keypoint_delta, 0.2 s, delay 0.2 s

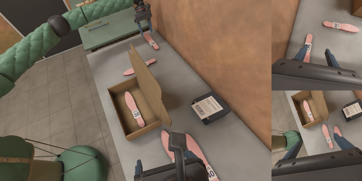R 18 374 22, -11 88 45, 97 0 23, 110. L 1 539 805, 20 85 -48, -92 -1 -38, 59. Base. Camera 658, -11 84 53, 99 13 0

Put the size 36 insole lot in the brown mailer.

R500500500 L530530531498502503498502503 B500500500
